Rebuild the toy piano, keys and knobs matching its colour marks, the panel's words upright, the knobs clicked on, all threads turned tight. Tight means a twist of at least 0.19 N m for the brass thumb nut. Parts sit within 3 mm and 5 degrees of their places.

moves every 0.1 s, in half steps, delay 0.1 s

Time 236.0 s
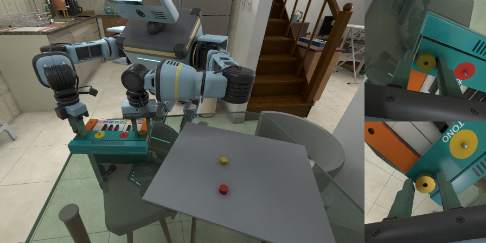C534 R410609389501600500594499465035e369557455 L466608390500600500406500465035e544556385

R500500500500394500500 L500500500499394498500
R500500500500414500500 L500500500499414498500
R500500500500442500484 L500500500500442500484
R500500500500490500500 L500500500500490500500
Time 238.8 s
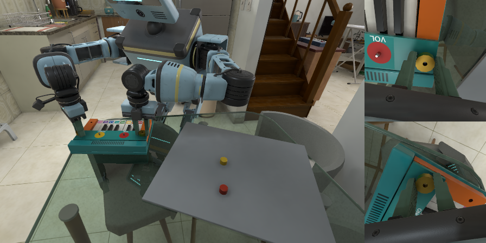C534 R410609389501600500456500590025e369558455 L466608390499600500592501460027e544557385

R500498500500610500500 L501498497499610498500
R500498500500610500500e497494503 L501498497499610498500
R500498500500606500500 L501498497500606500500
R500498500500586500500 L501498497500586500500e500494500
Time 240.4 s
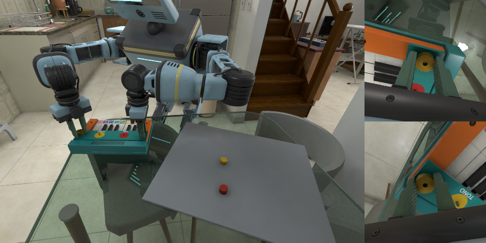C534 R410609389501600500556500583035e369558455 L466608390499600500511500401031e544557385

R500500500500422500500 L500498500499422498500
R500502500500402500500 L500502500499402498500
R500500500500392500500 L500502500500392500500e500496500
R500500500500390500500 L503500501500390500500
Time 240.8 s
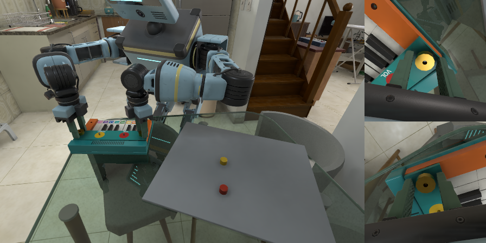C534 R410609389501600500481500598035e369558455 L466608390500600500579500438036e544557385

R500500500500390500500 L503500501500390500500
R500500500500390500500 L500500500500390500500
R500500500500390500500 L500500500500390500500e498494501
R500500500500390500500 L500500500500390500500
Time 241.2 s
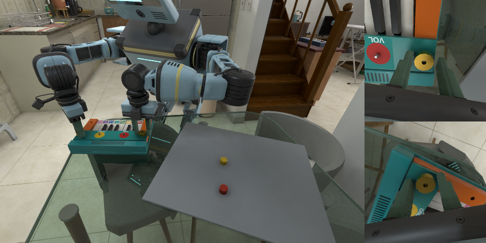C534 R410609389501600500420501561035e369558455 L467608390500600500600500506036e544557385

R501500502500390500500 L500500500500390500500
R501502502499390498500 L500500500500390500500
R500500500499390498500 L500500500500390500500
R500500500500390500500 L498500501499390498500e496494499
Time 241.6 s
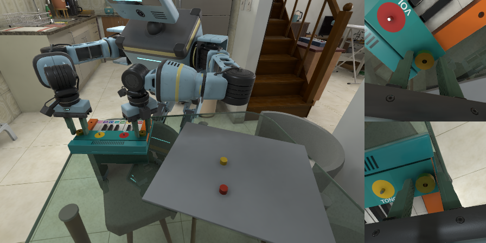C534 R410609389501600500402501482035e369558455 L467608390499600500563500578036e544557385

R500500500500390500500e500492500 L500500500499390498500
R500500500500390500500 L500498500498390501500
R497498499500390500500 L500500500500392500500
R500500500499390498500 L500500500500390500500
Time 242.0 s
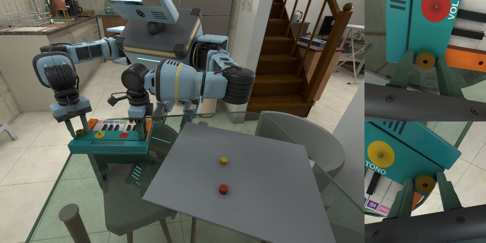C534 R410609389501600500447500415035e369557455 L467607390500600500485500599036e544556385

R500500500499390498500 L500500500500390500500e498492501
R500500500500392500500 L500500500500392500500
R500500500500392500500 L500500500500390500500
R500502500500390500500 L500502500499390498500
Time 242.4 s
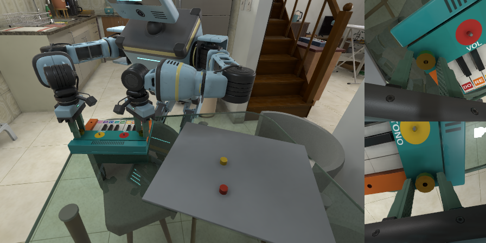C534 R410609389501600500527500404035e369558455 L466607390499600500417499555036e544555385

R500500500500390500500 L500500500499390498500
R500500500500390500500 L500500500500390500500e500494500
R500500500500390500500 L500500500500390500500
R500498500500390500500 L500500500500390500500
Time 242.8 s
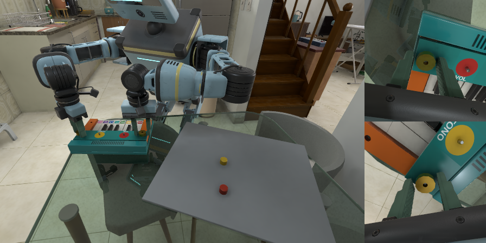C534 R410609389501600500594499465035e369558455 L466608390499600500406500466036e544555385

R500498500499390498500e500492500 L500498500498390501500
R500500500499394498500 L500500500499394498500
R500500500500412500500 L500500500500412500500
R500502500500442500483 L500502500500442500483
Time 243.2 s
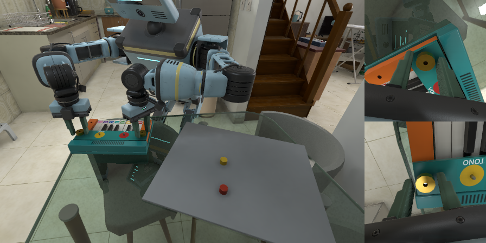C534 R410609389501600500596499529035e369557455 L466608390499600500447500415036e544555385

R500500500500490500500 L500500500500490500500
R500500500500536500500 L500498500500536500500
R500500500500574500500 L501498502500574500500e500494500
R500500500500600500500 L501498502500600500500
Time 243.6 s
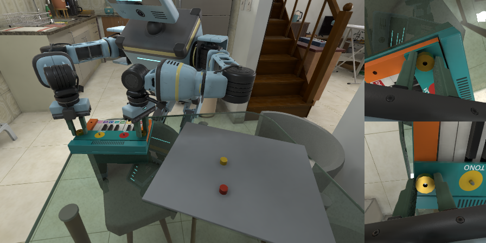C534 R410609389501600500600499500026e368558455 L466608390499600500425499434026e544555385

R500500500501608502500 L501498502502610499500
R500500500501610502500 L501498502500610500490
R500500500501610502500 L501498502500610500500e500498500
R498500501501610502500 L501498502502612499500
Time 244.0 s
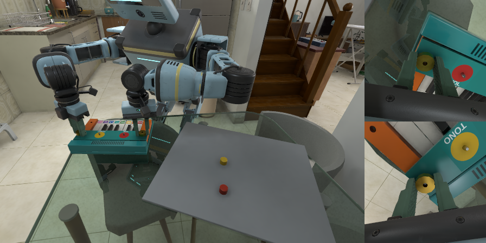C534 R410609389501600499568499427026e368558455 L466608390499600500401499511025e544555385

R498498501501610502500e503494497 L503498503502612499500
R500498500503610501500 L503498503500610500500
R500498500502610499500 L503498503500610500500
R498498501502610499500 L503498503502612499500
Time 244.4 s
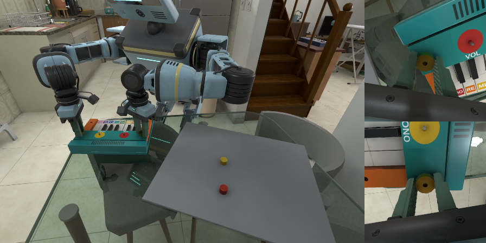C534 R410609389501600499492499400026e368558455 L466608390499600500441500581025e544556385

R498498501503610501500 L504498501502612499500e500498500
R498498501502610499500 L504498501500612500500
R498498501502610499500e500494500 L504498501500610500500
R498498501502610499500 L504498501500610500500
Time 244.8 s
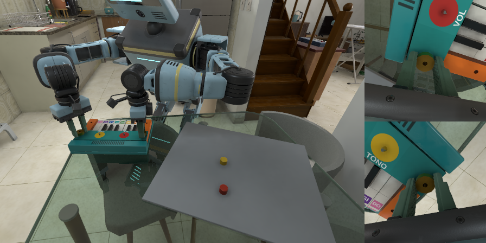C534 R410609389501600499428500431026e368558455 L466608390499600500510500599025e544556385

R498498501502610499500 L504498499500610500500
R498498501502610499500 L504498499500610500500e504496501
R498498501502612499500 L504498499500612500500
R500498500502610499500 L504498499500610500500
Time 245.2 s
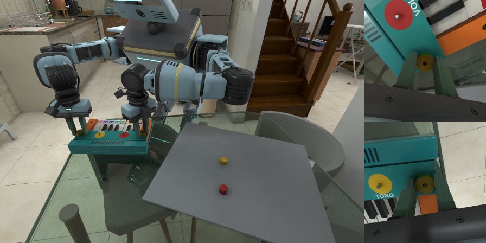C534 R410609389500600499402500518026e369558455 L466608391499600500586501551025e544556385

R500498500501610497500 L503498497500610500500
R500498500501610497500 L503498497500612500500
R500498500501610497500 L503498497500612500500e500496500
R500498500499610498500e498496501 L503498497500610500500
